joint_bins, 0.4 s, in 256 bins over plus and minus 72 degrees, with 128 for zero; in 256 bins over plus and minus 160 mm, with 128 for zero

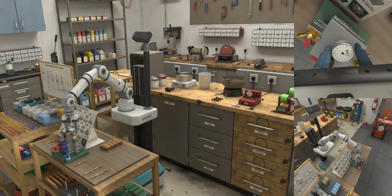R joints -9 46 75 0 60 148, 682 103 184, 0 0 -100, -65 76 0, 51. Torso joints 473. Base. Camera 1620 1737 954, -70 -65 -29, -67 74 -5

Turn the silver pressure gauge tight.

128 128 128 129 128 47 119 128 128 128 128
